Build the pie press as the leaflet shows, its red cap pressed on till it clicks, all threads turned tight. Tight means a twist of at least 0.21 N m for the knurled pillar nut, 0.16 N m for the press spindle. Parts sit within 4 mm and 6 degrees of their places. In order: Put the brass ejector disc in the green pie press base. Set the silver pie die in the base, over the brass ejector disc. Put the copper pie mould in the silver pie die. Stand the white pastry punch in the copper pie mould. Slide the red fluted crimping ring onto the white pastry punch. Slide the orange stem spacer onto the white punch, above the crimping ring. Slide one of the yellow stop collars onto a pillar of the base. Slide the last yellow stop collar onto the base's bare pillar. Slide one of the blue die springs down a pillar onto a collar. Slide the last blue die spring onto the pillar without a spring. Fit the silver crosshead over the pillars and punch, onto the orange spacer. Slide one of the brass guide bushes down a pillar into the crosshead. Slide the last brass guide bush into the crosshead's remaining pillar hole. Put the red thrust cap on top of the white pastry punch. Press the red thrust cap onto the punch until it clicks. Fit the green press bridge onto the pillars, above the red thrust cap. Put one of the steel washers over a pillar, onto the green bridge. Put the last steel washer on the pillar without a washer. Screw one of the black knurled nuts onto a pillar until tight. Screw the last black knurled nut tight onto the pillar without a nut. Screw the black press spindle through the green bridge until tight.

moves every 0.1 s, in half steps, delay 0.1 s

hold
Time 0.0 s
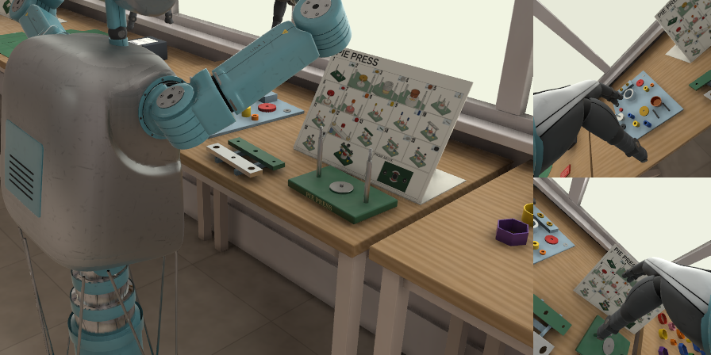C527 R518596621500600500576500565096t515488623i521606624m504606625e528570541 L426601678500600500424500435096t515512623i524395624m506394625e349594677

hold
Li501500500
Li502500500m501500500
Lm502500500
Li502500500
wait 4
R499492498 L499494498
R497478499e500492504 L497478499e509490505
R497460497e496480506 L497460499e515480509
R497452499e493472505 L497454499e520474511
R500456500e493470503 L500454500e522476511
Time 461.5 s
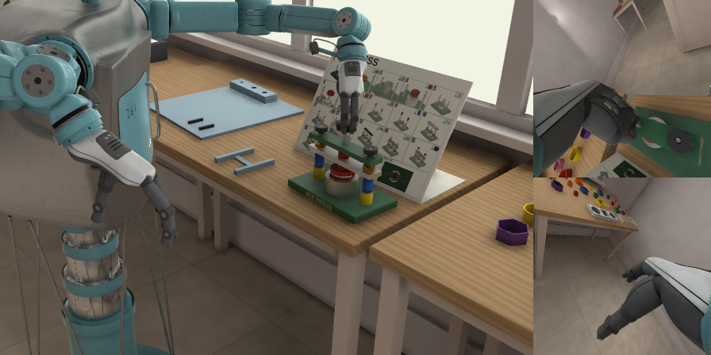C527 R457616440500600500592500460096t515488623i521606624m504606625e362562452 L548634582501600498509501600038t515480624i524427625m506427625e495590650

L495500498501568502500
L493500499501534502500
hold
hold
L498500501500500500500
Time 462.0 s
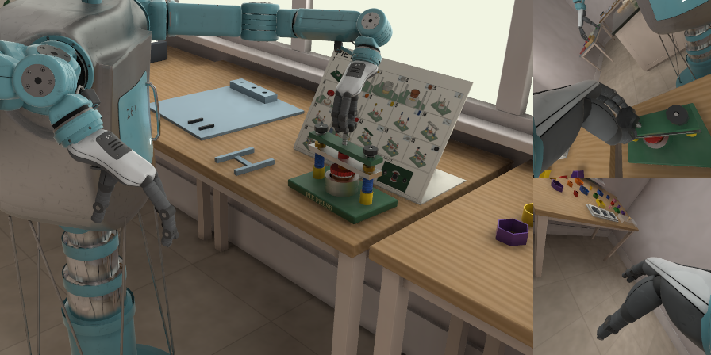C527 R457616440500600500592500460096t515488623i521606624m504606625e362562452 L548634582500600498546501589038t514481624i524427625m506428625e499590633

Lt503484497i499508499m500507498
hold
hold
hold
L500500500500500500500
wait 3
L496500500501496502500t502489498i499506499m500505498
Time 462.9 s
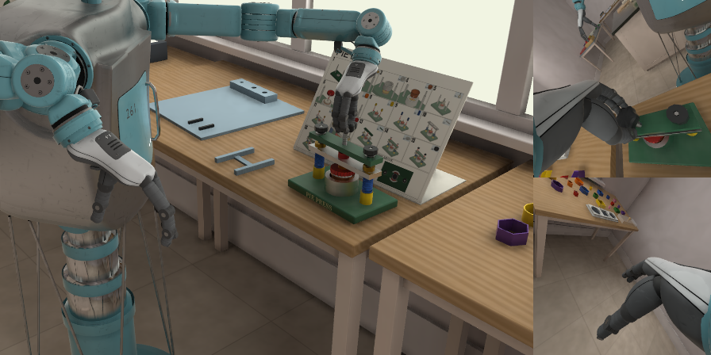C527 R457616440500600500592500460096t515488623i521606624m504606625e362562452 L548634582501600498546501589038t515481624i524427625m506428625e499590633

L496500500502488504500t500497500i500501500m500501500
L496500500502458504500t500501500i500499500m500499500
L496500500501426502500t501501500i500498500m500498500
L496500502500406500500t501501500i500497500m500498500e467502610
L498500501499400498500t501502500i500497500m500497500
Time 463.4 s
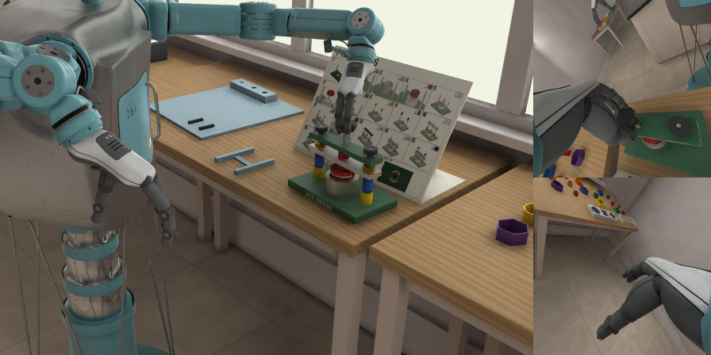C527 R457616440500600500592500460096t515488623i521606624m504606625e362562452 L548634582500600500519501598042t514483624i524426626m506426626e497591644

L497500499497402499500t501506500i500493500m500493500
L497500499497408499500t501505500m500492500
L497498499497412499500t500503500i500496500m500495500
L499498498498410501500
L501500497498408501500m500501500
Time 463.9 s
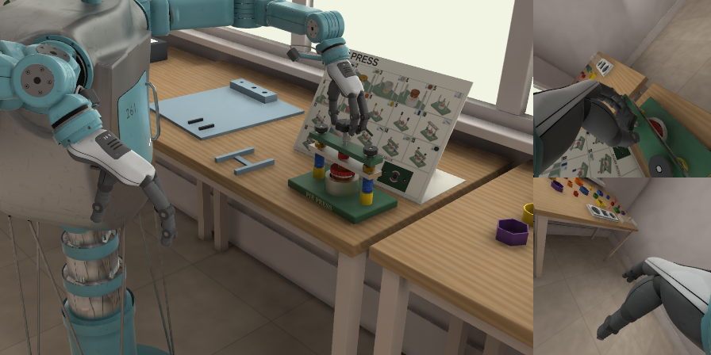C527 R456616440500600500592500460096t515488623i521606624m504606625e362562452 L547634582501600500433501574055t515488625i524419626m506418626e490585660

L502500499497402499500
L502500499499396498500
L502498499499392498500
L501498497500392500500e531494416
L502500499500392500500
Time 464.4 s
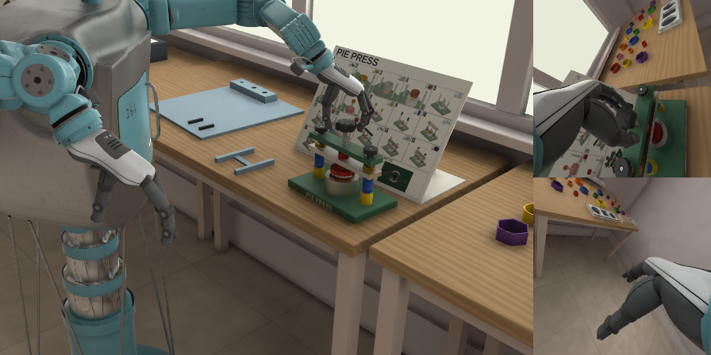C527 R456616440500600500592500460096t515488623i521606624m504606625e362562452 L547634582502600500400502502054t515488624i524419626m506419626e495584651

L502500499500392500500e523500398
L500502500501392502500e516482394
L498502501503394501500e507464394
L497498499502426499500e500466425
L499498498
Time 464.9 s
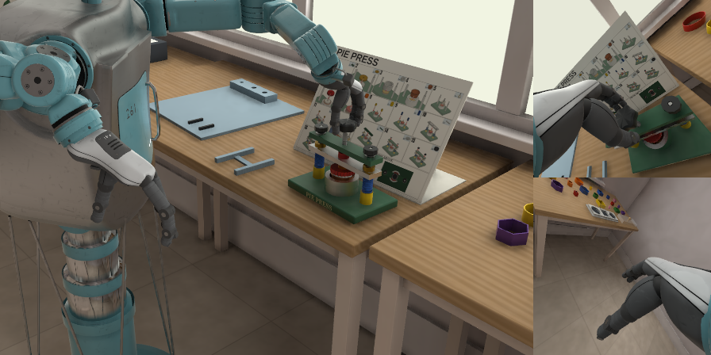C527 R457616440500600500592500460096t515488623i521606624m504606625e362562452 L547635582501600501442502418054t515488625i524419626m506419626e499581625

L501500502500494500500
hold
hold
L499500498t500498500i500502500m500502500
Lt500495500i500505500m500505500
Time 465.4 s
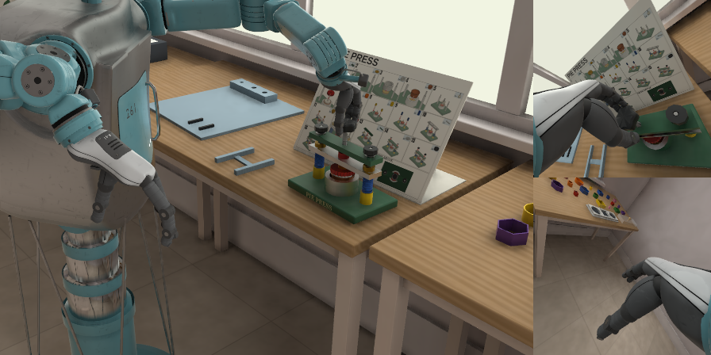C527 R457616440500600500592500460096t515488623i521606624m504606625e362562452 L547634582501600502454502411054t515488625i524419626m506419626e499579621

Lm500505500
Lt500495500i500505500m500506500
Lt500496500i500505500m500506500
Lt500496500i500501500m500506500
Lt500496500m500500499
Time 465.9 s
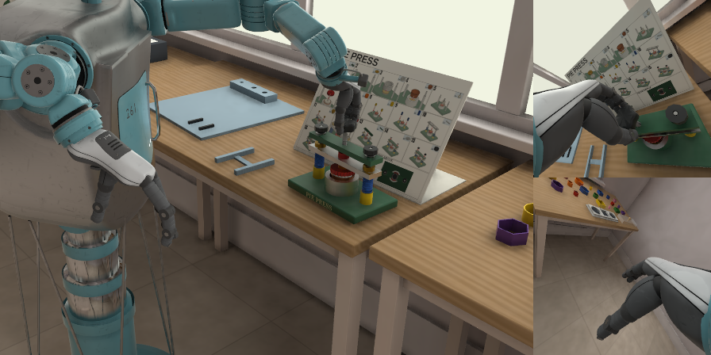C527 R457616440500600500592500460096t515488623i521606624m504606625e362562452 L547634582501600502454502411042t515482625i524425626m506426626e499579621

Lt500499500i500502500m500502499
Lt500493499i500506499m500505498
Lt501488498i499509499m500509498
L500500500500502500500t501485497i499510498m500510497
L499500498500534500500
L499500498500576500500t501484497m500510498
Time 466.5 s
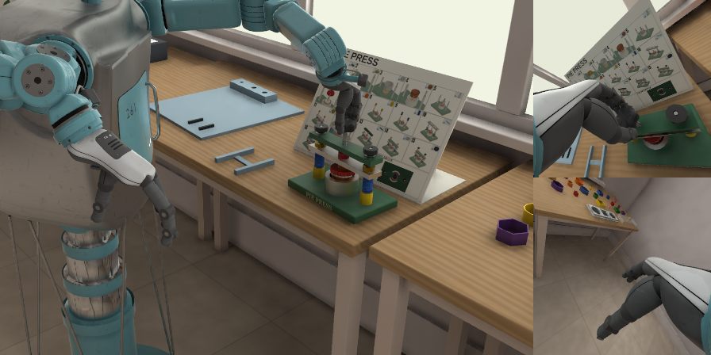C527 R457616440500600500592500460096t515488623i521606624m504606625e362562452 L547635582501600502446502416038t515479624i524426625m506427625e499578623

L499500498498602501500t501485497i499510499e491482594
L499500498498608501500
L498500496500606500500e478490595
L497500497500606500500
L497500497499608503500
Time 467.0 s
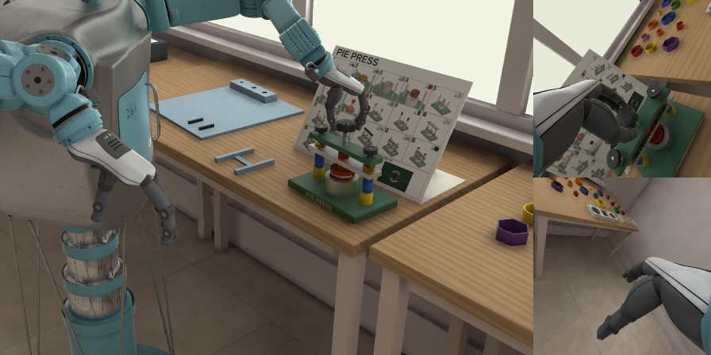C527 R457616440500600500592500460096t515488623i521606624m504606625e362562452 L548635582502600501400502494038t515479624i524426626m506427626e495575648

L497500497499608503500e471510572
L496500495498598501500e478502548
L494500496498588501500
L495500498499584503500
L497500497499582503500
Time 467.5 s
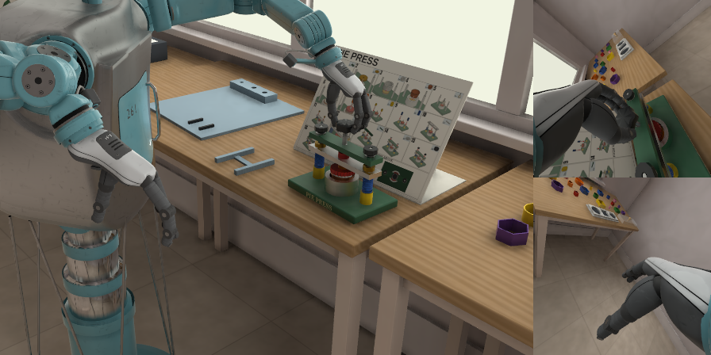C527 R457616440500600500592500460096t515488623i521606624m504606625e362562452 L548635582502600500431502572038t513479624i524427626m506427626e490578660

L497498497499580503500t504485497i499509498m500510497
L497498497501584502500e518554469
L495500498501592502500
L495500498501598502500
L495500498502600504500
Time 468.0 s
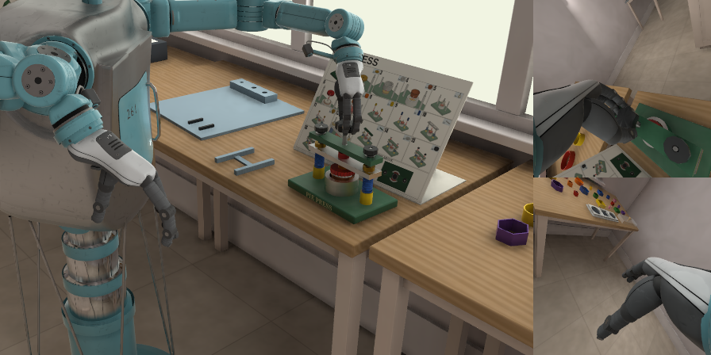C527 R457616440500600500592500460096t515488623i521606624m504606625e362562452 L548635582502600499494501600038t515480624i524427626m506428626e493588654

L495498498502588504500
L493498499499552503500
hold
hold
hold
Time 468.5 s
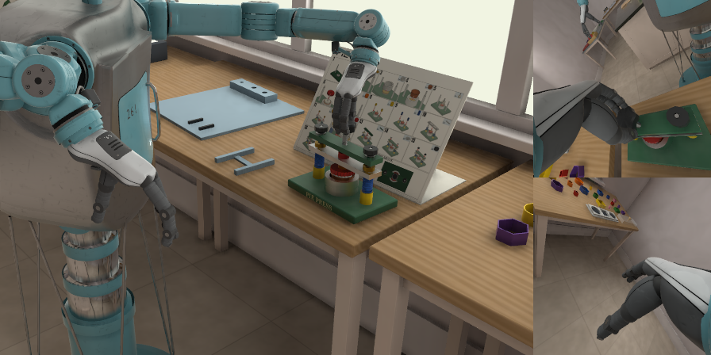C527 R457616440500600500592500460096t515488623i521606624m504606625e362562452 L548635582501600498542501591038t515481625i524428626m506429626e499590635

L498500501500500500500
hold
L498498501
hold
L500500500500500500500
hold
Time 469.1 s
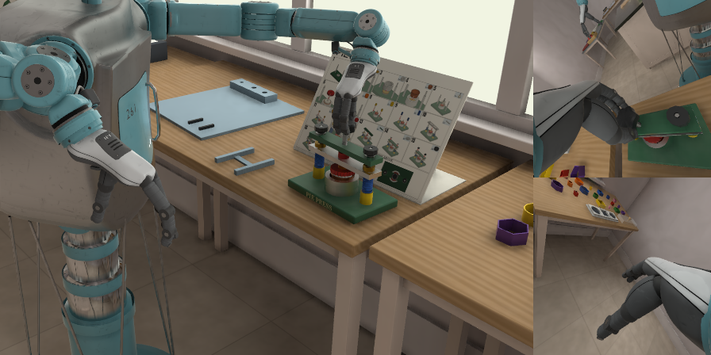C527 R456616440500600500592500460096t515488623i521606624m504606625e362562452 L548635582502600498542501591038t516481625i524428626m506429626e499590635

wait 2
L496498502502496504500t501485497i499506498m500506498
L494498500502486506500t500494499i500503499m500502499
L494498500502454504500t501500500i500499500m500499500
L496498500500420500500t502501500
L496498502498404501500t502501500i500498500m500498500e465492605
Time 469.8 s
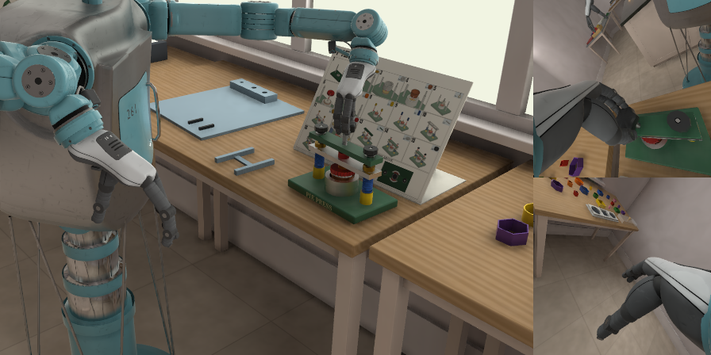C527 R457616440500600500592500460096t515488623i521606624m504606625e362562452 L548635582500600499529501596040t514482624i524428625m506428625e498590640

L496500502498400501500t501502500i500497500m500498500
L498500501498404501500t500504500i500495500m500496500
L499500498497410499500t500505500i500493500m500493499
L499500498497414499500m501493499
L499500498497412499500m501496500
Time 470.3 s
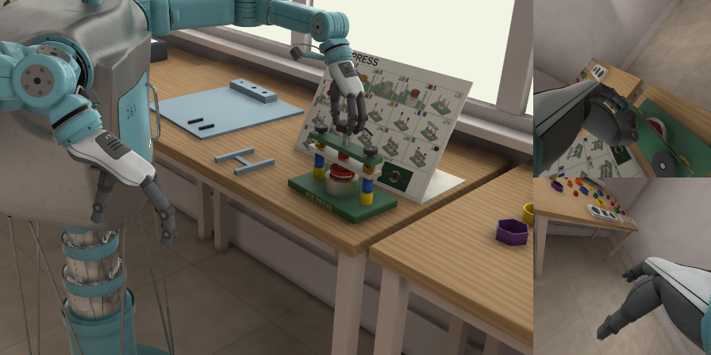C527 R457616440500600500592500460096t515488623i521606624m504606625e362562452 L547635582501600500447500585049t515486625i524422625m506422626e491585660

L499500498500410500500
L499498498500404500500m500501500
L502498499499396498500
L502500499499392498500
L502500499500392500500
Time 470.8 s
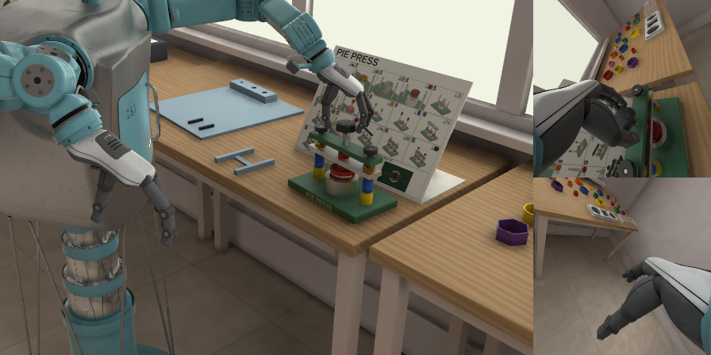C527 R456616440500600500592500460096t515488623i521606624m504606625e362562452 L547635582502600500400502507055t515488624i524419625m506418625e495581650

L502500499500392500500e526500405
L500500500500392500500
L497502499501392502500e514494395
L497504499501396502500e506474392
L500498500502428499500
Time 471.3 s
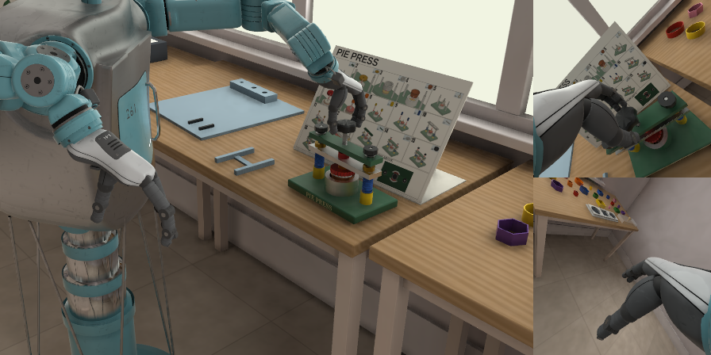C527 R456616440500600500592500460096t515488623i521606624m504606625e362562452 L547635582501600501431501428055t515488624i524419625m506418625e499581630

L500498500502468499500e497486467
hold
hold
Lt500498500i500502500m500501500
Lt500495500i500505500m500505500
hold
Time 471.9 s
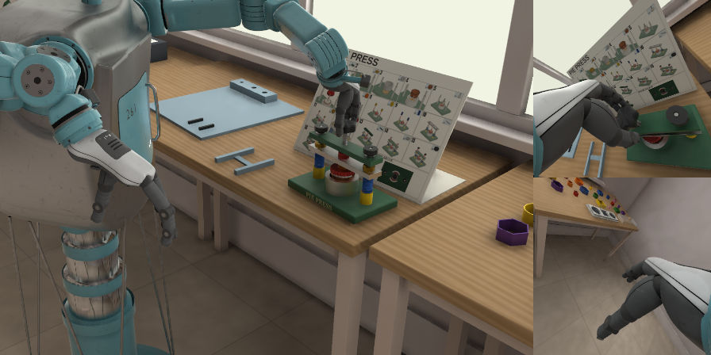C527 R457616440500600500592500460096t515488623i521606624m504606625e362562452 L547635582501600502458502409053t515487625i524419625m506419625e499578620

Lt500495500i500505500m500505500
Lt500496500i500505500m500505500
Lt500496500i500505500m500505500
Lt499496500i499500500m500505500
Lt499500500i499501500m500501500
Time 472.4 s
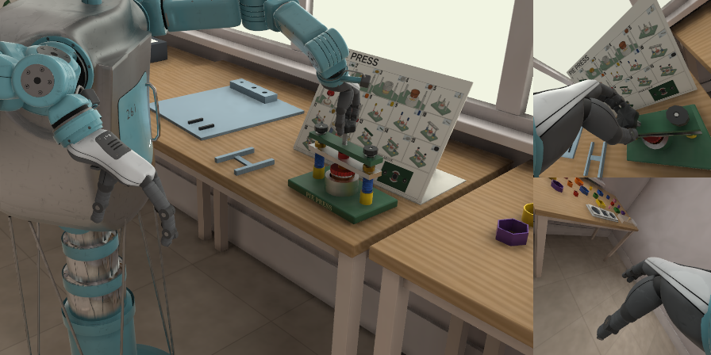C527 R457616440500600500592500460096t515488623i521606624m504606625e362562452 L547635582501600502458502409041t515481625i524424626m506426626e499578620

Lt500492499i499505499m500503499
Lt501483496i499511498m500508497
L499500498500504500500t502478495i499513498m500511497
L499498498500536500500t502482496i499511498m500509497
L502498499500578500500t502480495i499513498m500511497
L500500500498604501500t502478494i499514497m500512496
L499500498498610501500t503475493i498515497m499513496e484484604
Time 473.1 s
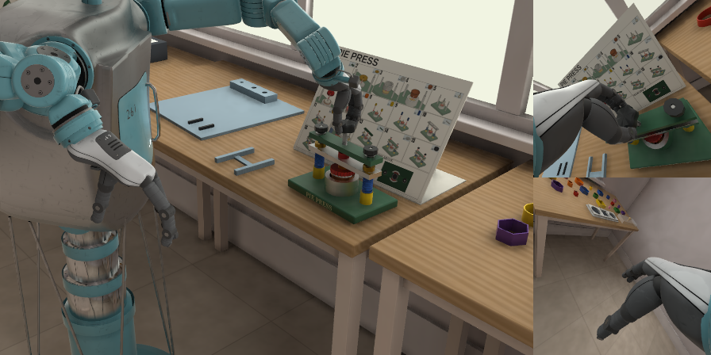C527 R456616440500600500592500461096t515488623i521606624m504606625e362562452 L547635582501600502428502431038t515479624i524426625m506427625e499576632

L498500496498610501500i498515497
L498500496500610500500e474500595
L498500494500610500500
L496500495499610503500e472508570
L496500495499600503500e478504548
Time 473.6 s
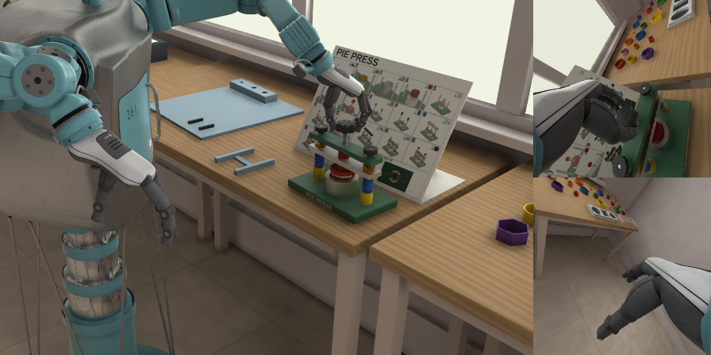C527 R457616440500600500592500460096t515488623i521606624m504606625e362562452 L548635582502600501403502523037t514478624i523425626m505427625e492576656

L496500495498588501500
L496500495498580501500
L496500495499580503500
L494500496499580503500
L495498493501582502500
